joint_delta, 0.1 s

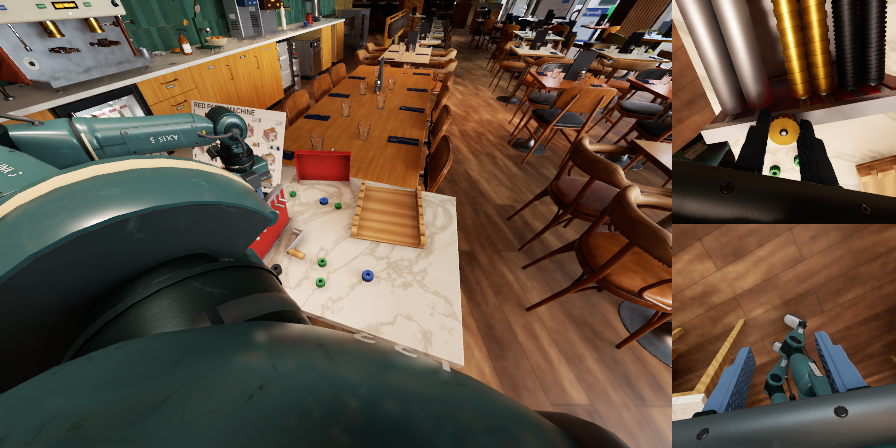R joints 76 107 -68 131 -81 96 -100, 256 -425 253, -3 0 -100, -82 -57 3, 59. L joints 82 118 -91 118 -90 81 -87, 217 533 174, 0 -1 -100, 100 7 0, 26. Torso joints 488. Base. Head 48 46. Camera 83 60 567, 46 52 -72, 75 -66 0

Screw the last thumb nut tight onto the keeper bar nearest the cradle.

R500501500500500500499500 L494501504502501497406490 B500500500 E499500
